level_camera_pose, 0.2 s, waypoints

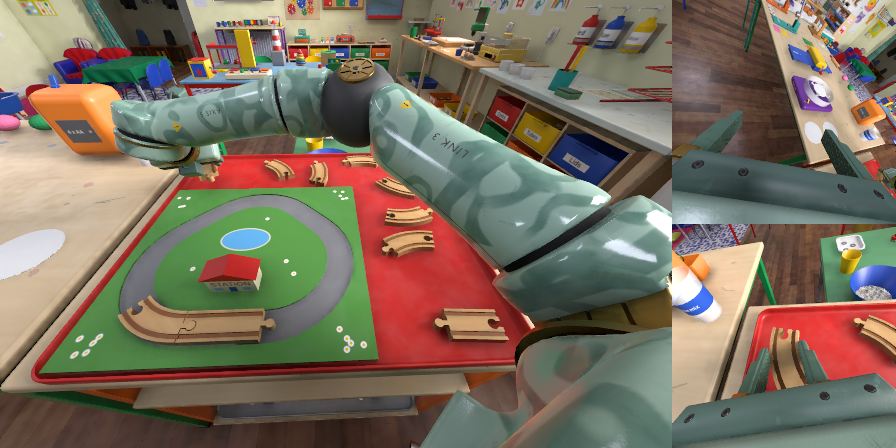R -302 262 468, -21 64 74, 96 0 27, 39. L -466 41 -253, -74 50 45, 33 -32 89, 110. Base. Head -40 45. Camera 1065, 0 70 71, 100 0 0
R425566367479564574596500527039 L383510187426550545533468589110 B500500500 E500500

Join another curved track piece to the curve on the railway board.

R424561355477564573595500530029
